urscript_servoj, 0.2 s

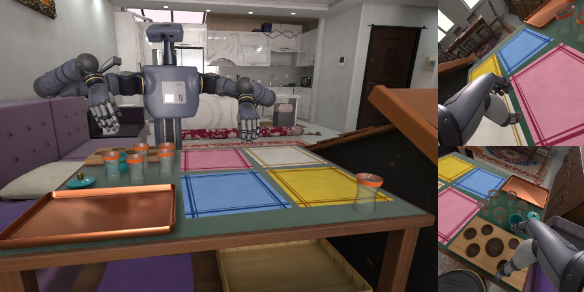R joints 68 80 -52 123 89 -76 59, 450 -282 152, -16 41 -90, 97 -13 -23, 96, tips 15 -12 123, 21 106 124, 4 106 125, -13 107 122, -28 104 102. L joints 71 45 -66 104 58 -73 42, 590 158 76, -1 -6 -100, -97 25 0, 55, tips 15 -12 124, 21 -82 125, 4 -82 125, -12 -82 122, -27 -84 109. Torso joints 530. Base. Camera 1399 -272 286, -89 37 -26, 38 93 0
servoj([1.1921, 1.3923, -0.9099, 2.1393, 1.5447, -1.3189, 1.0384]) # right
rq_move(0) # right
set_thumb([0.015, -0.012, 0.123]) # right
set_index([0.021, 0.106, 0.124]) # right
set_middle([0.004, 0.106, 0.125]) # right
set_ring([-0.013, 0.107, 0.122]) # right
set_little([-0.028, 0.104, 0.102]) # right
servoj([1.2373, 0.7903, -1.1468, 1.8173, 1.0061, -1.2660, 0.7342]) # left
rq_move(110) # left
set_thumb([0.015, -0.012, 0.124]) # left
set_index([0.021, -0.082, 0.125]) # left
set_middle([0.004, -0.082, 0.125]) # left
set_ring([-0.012, -0.082, 0.122]) # left
set_little([-0.027, -0.084, 0.109]) # left
set_torso([0.530])
set_base([0.000, 0.000, 0.0000])

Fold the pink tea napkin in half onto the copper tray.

servoj([1.2880, 1.2164, -1.0054, 2.1074, 1.4543, -1.4046, 1.1605]) # right
servoj([1.2371, 0.7913, -1.1467, 1.8171, 1.0075, -1.2645, 0.7338]) # left
rq_move(109) # left
set_ring([-0.012, -0.083, 0.122]) # left
set_little([-0.028, -0.085, 0.109]) # left
